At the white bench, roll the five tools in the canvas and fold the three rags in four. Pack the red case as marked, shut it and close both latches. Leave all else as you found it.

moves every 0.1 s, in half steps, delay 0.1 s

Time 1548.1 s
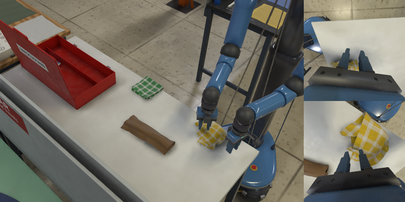C546 R574813502500600500600500490029e606749575 L601808467496600497417495444030e670748513

R505502504500530500500 L488502486500520500500
R505502504500528500500 L487500487500518500500
R503502502500522500500 L490500490500514500500
R502502501500516500500 L493500492499512502500
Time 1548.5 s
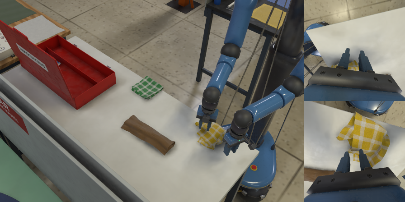C546 R574814503500600500594500467029e607749576 L598809463496600498410496457030e666745510

R502500501500508500500
hold
hold
R497504498500506500500
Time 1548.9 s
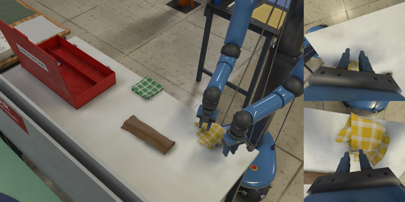C546 R575814504500600500592500460029e607749577 L598809462495600498408495462030e666745509

R493508492500514500503
R492510488500520500500
R491514485500524500504
R491516485500526500500
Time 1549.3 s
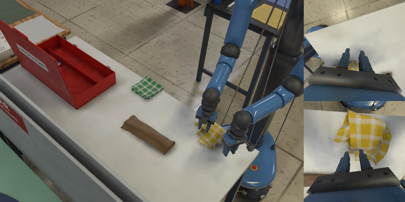C546 R574815502500600500587500452032e606748575 L598809462495600498408495462030e666745509

R491514485499524502500 L500498500
R494510488499518502500
R496506492500514500500
R497504495
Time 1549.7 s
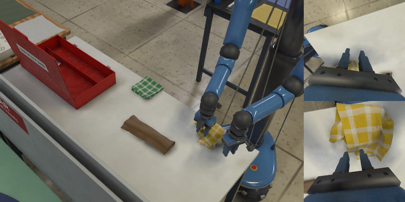C546 R572819499499600500578501437033e605747571 L598809462495600498408495462030e666745509

L500500500
hold
hold
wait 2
R502504501498500499500
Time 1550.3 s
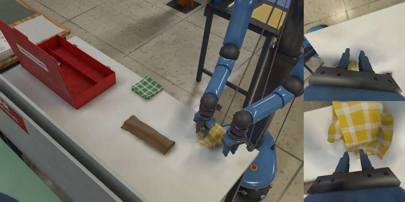C546 R571819498500600500576500434033e604746570 L598809462495600498408495462030e666745509

R503510502
R505514504498500499500
R506518502498500499500
R506518502498500499500
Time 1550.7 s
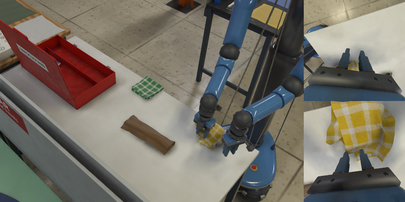C546 R572822499501600499576499434033e604746570 L598809462495600498408495462030e666745509

R506516502500500497500
R505514504
R503510502498500499497
R503506502
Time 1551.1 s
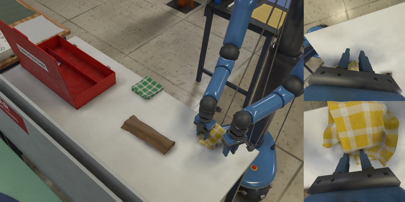C546 R573825499502600499575498434033e604746570 L598809462495600498408495462030e666745509

hold
R500500500500500500496
hold
R500498500500500500503
hold
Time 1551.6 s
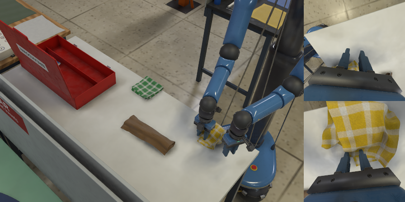C546 R573826499502600498575497434029e604746571 L598809462495600498408495462030e666745509

hold
hold
R502504501
R500506500
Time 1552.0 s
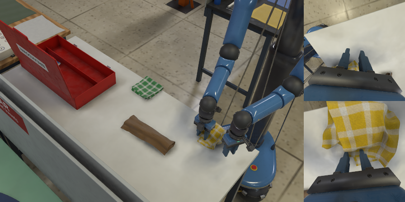C546 R573826499502600498575497434032e604746571 L598809462495600498408495462030e666745509

R500506500
R502506501500500500493
hold
hold
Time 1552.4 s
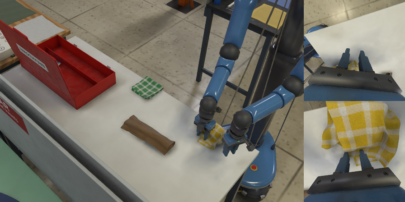C546 R573826499502600498575497434032e604746570 L598809462495600498408495462030e666745509

R500508503500500500504
hold
R502506501
R502506501500500500497
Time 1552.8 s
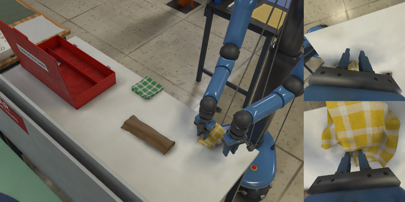C546 R573826499502600498575498434026e604746570 L598809462495600498408495462030e666745509

hold
R500506503498500499496
hold
R500506503500500500496
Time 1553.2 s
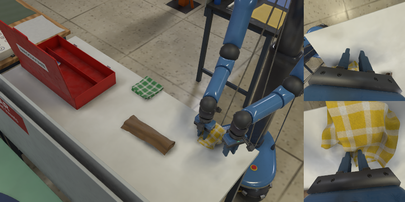C546 R573826499502600498575497434023e604746571 L598809462495600498408495462030e666745509

hold
R502508501501500498495
hold
R502508501500500500495
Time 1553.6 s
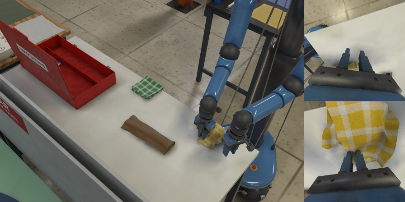C546 R573826499502600498575497434015e604746570 L598809462495600498408495462030e666745509

hold
R500506503500500500497
hold
R500508503501500498497
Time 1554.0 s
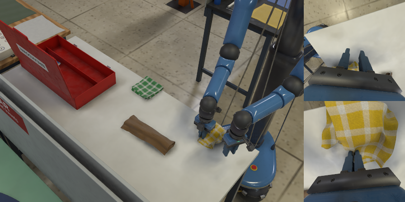C546 R573826499502600498575497434008e604746571 L598809462495600498408495462030e666745509

hold
hold
hold
hold
hold
hold
hold
hold
hold
hold
R500506503
hold
R500508503
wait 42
R503494505499500504500 L496500499501508498500
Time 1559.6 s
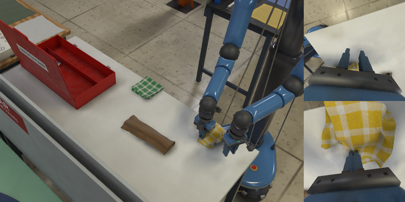C546 R573826499502600498575497434004e604746570 L598809462495600498408495462030e666745509

R505480509499500507500 L491502498501516498500
R510472510498498509500 L486500502500524500500
R516472512495496509500 L482500503500528500500
R522476515494494508500 L481500508503532500500
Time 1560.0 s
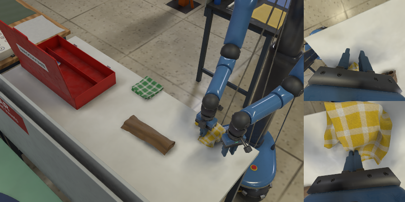C546 R574823501498600497576500435004e607749575 L596809462496600499404496473030e664744508

R523480516495492506500 L481500511503534500500
R522482515493492505500 L478500511503534500500
R520484513493492505500 L477502513503532500500
R522486515495490503500 L475502516503532500500
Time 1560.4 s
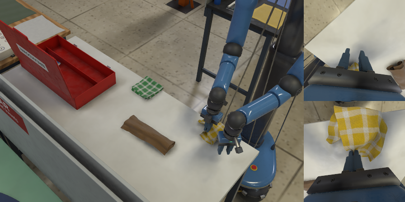C546 R579818504493599492579501439004e612752583 L591809464496600502400496498030e660741507

R523490516495490503500 L475504521501532498500
R525492517495488503500 L474506526501532498500
R525494520496488502500 L472508532501534498500
R525496520496488502500 L473508534501534498500
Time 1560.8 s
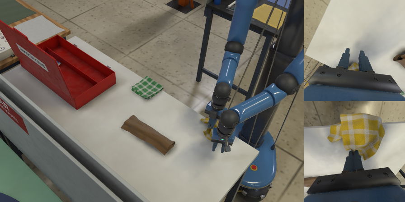C546 R584815507491599487584501446004e615754591 L586810468498600504403497523030e654738506

R523496519496488502500 L473508534501532498500
R520496513496490502500 L473510534501530498500
R515496510497492500500 L474512536501528498500
R509498507 L475514534500524497500
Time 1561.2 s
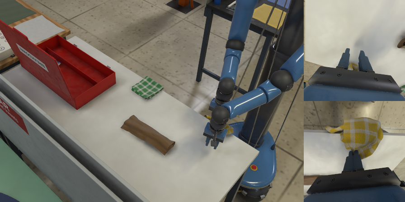C546 R589814511490598483588500453004e618755598 L579813476501600505412498547030e648734508

R505500504 L478514534500518497500
L481512531498514499500
R502500501 L485510522498512499500
L493504512500506500500
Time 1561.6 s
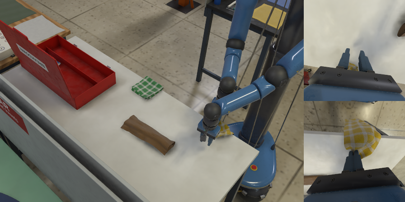C546 R591814512491598482589500455004e618755599 L574816483504600505420500560030e642730509

hold
hold
hold
hold
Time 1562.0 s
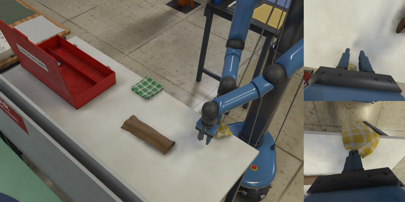C546 R591814512491598482589500455004e618755600 L573816485504600504421500562030e641729510

hold
hold
hold
hold
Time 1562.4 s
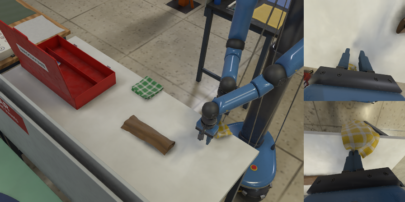C546 R591814512491598482589500455004e618755600 L573816485504600504421500562030e641729510

hold
hold
hold
hold
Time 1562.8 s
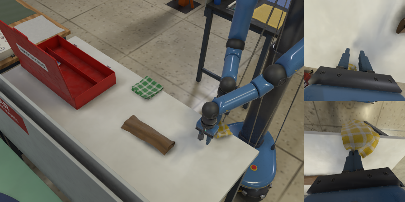C546 R591814512491598482589500455004e618755600 L573816485504600504421500562030e641729510

hold
hold
hold
hold
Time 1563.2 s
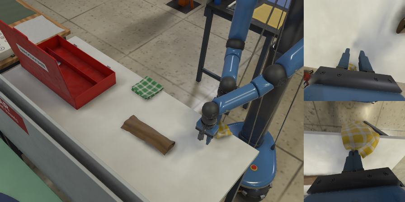C546 R591814512491598482589500455004e618755600 L573816485504600504421500562030e641729510

hold
hold
hold
R502496501499494502500 L508494496504492498500
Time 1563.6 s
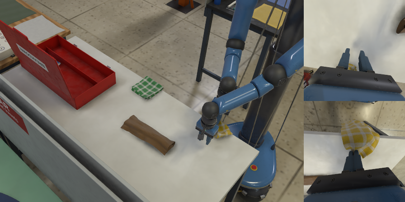C546 R591814512491598482589500455004e618755600 L573816485504600504421500562030e641729510

R502492501496488502500 L519490492508484496500
R503488500493482502500 L529486490509478495500
R506486499493478502500 L534482489512472494500
R506486499492478504500 L536480487512470494500
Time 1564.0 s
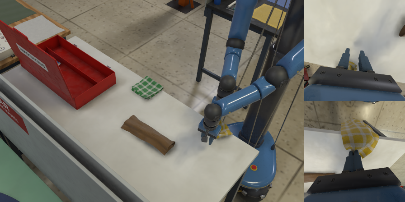C546 R591813513492597479593500462004e619755602 L577814483506599510415500553030e643731508

R504486501492478504500 L537480489512470494500
R504486501493478502500 L536480490513470493500
R504486498493478502500 L533482493515472494500
R506486499492476501500 L530484504515472497500
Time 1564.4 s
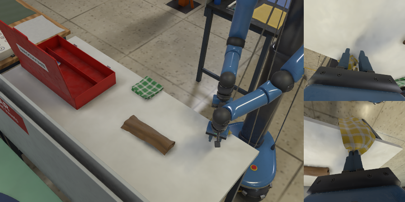C546 R592809512494596472598500479004e620755605 L585810481506598521405499531030e650735506

R506486502493476499500 L532488515517472498500
R506486502492478501500 L531488519518472499500
R509486502490478500500 L529488518518472499500
R509486502491478498500 L528488520518472499500
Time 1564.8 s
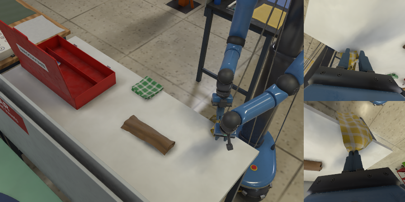C546 R593806512499594465600500497004e621755608 L592807483502594534401498510030e657740506

R506486502493478499500 L528488520518472499500
R506486502492478501500 L527490517516474500500
R507486501493480499500 L523490516514476498500
R506490502494484501500 L518490512513480500500
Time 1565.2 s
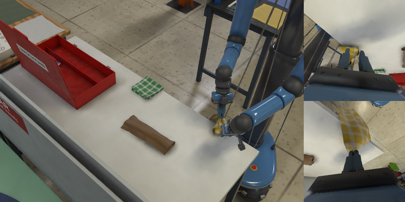C546 R595803513505591460599500514004e622755611 L598804487493589546401498488030e666745508

R504492501494488501500 L514492508510486500500
L509498505
hold
L499500502500500500500
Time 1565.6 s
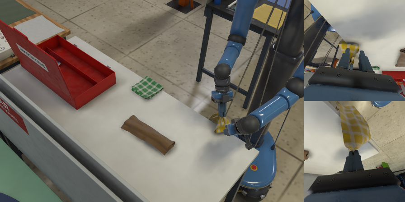C546 R596802513509590457597501523004e623755611 L601803489488585551403500477030e670747509

hold
hold
hold
L499502504502500501500
L494506511503500500500
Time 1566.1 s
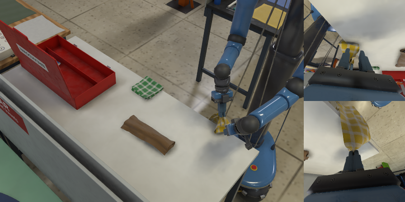C546 R596802513509590457597501523004e623755611 L601803489488585551403500477030e670747510

L490510515504500501500
L488512516506500502500
L489512517
L489510517504498501500
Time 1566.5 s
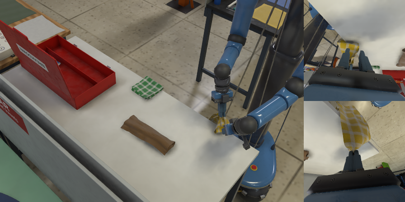C546 R596802513509590457597501523004e623755611 L599805492487583554403500477030e669746510

L492510514504498501500
L494506511504500501500
hold
L499500502
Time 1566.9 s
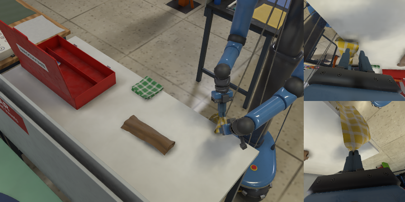C546 R596802513509590457597501523004e623755611 L597807495486581556403500476030e668746510

hold
hold
L501502506
L500504510
L499506514
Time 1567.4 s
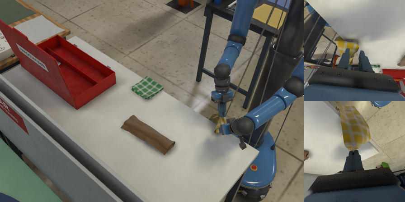C546 R596802513509590457597501523004e623755611 L597808496486581557403500476030e668746510

L498506516
L496506517
L496506517
L499506514
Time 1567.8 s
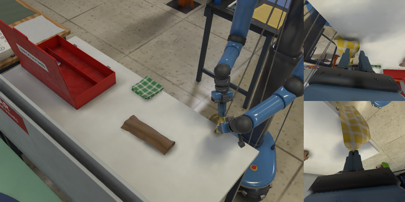C546 R596802513509590457597501523004e623755611 L596809500486581557403500476030e669747511

L500504510499500502500
hold
hold
hold
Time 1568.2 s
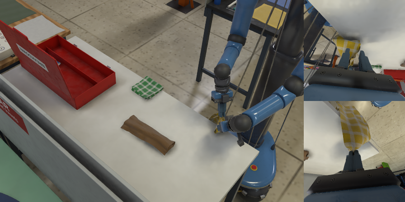C546 R596802513509590457597501523004e623755611 L596810502486582556403499476030e670747513

L500500500500502500490
hold
hold
hold
hold
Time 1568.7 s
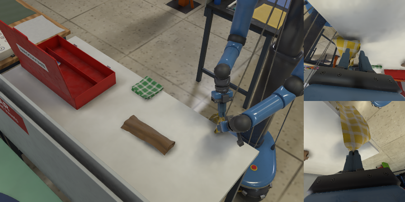C546 R596802513509590457597501523004e623755611 L596810502486582556403499477029e669747513

hold
L500500500500500500490
hold
L500498500500500500497
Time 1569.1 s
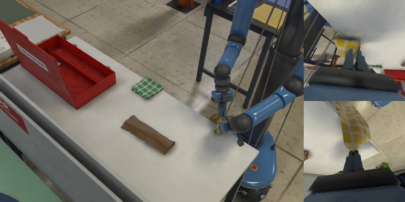C546 R596802513509590457597501523004e623755611 L596810502486582556403499477010e669747513

hold
L502500501500498500506
hold
L500500500500500500500
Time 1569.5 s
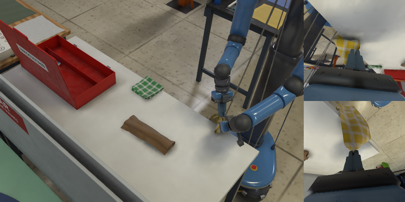C546 R596802513509590457597501523004e623755611 L596810502486582556403500477004e669747513

hold
hold
hold
L500498500500500500495
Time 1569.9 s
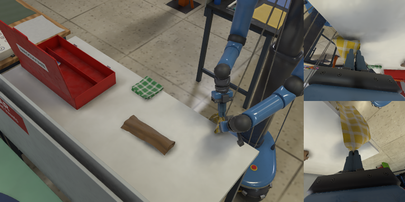C546 R596802513509590457597501523004e623755611 L596810502486582556403500477010e669747513

L500498500500500500495
L500500500500500500495
hold
hold
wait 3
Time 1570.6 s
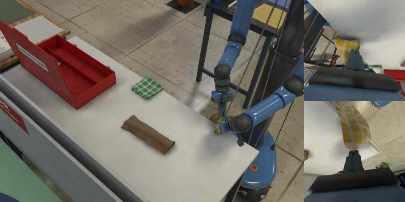C546 R596802513509590457597501523004e623755611 L596810502486582556403500477002e669747513

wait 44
L502498501500500500528
hold
L500500500
hold
hold
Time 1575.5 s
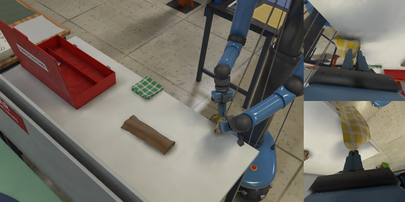C546 R596802513509590457597501523004e623755611 L596810502486582556403500477023e669747513

hold
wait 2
L499498507507500501500
L499496514513500503500
L498496516517500504500
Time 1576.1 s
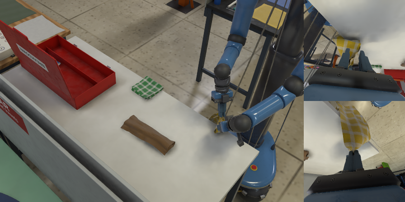C546 R596802513509590457597501523004e623755611 L596810502486580558403500477030e669747512

L497496513516500502500
L498496506509500502500
hold
hold
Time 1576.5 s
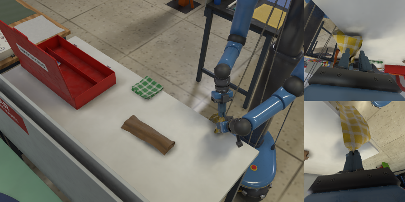C546 R596802513509590457597501523004e623755611 L596809505485574566403500477030e668746511

L502500501500500500485
hold
hold
hold
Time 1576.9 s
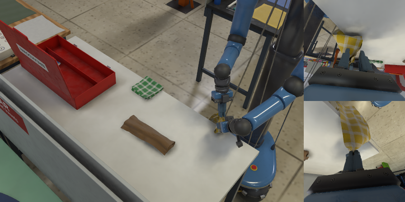C546 R596802513509590457597501523004e623755611 L596809505484573566403500477030e668746511

hold
L499498502
L499498502500500500493
L500500500500500500493
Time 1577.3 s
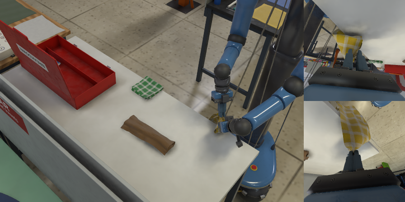C546 R596802513509590457597501523004e623755611 L596809505484573566403500477008e668746511

L500500500500500500495
hold
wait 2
L501500496
L503502493
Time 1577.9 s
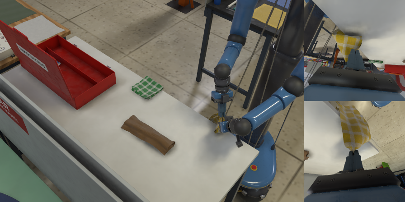C546 R596802513509590457597501523004e623755611 L596809505484573566403500477002e668746511

L503506490
L503506487
L502506484499500502500
L502506484
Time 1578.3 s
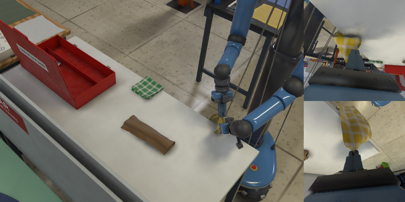C546 R596802513509590457597501523004e623755611 L596810503485573567403501477002e667746510

L504502483497500500500
L503498480496500499500
L502498481494500498500
L504498485494500498500
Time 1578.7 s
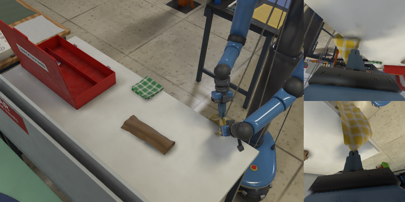C546 R596802513509590457597501523002e623755611 L597811500484574565403500477002e667745508

L504498485493500499500
L504498485493500499500
L504498485496500499500
L504498488496500499500
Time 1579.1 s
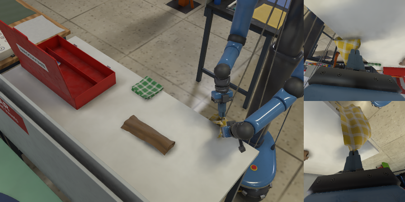C546 R596802513509590457597501523002e623755611 L598810497485577562403500477002e667745508

L503498490496500499500
L503498493
L501498496498500499500
hold
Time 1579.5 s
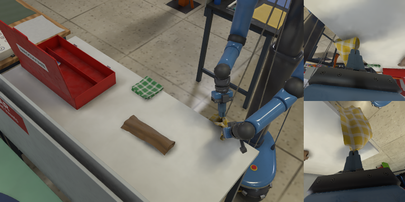C546 R596802513509590457597501523002e623755611 L598810494486579560403500477002e668745508

hold
hold
hold
hold
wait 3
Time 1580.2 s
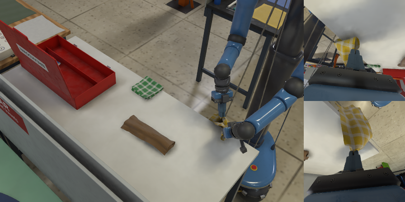C546 R596802513509590457597501523002e623755611 L598810494486579559403500477002e667745508

hold
R504492498500496500500 L493490492493496499500
R509482495497492500500 L487480482486492499500
R513476490496490502500 L480474474480488497500
R516472490495488503500 L477468468475486496500
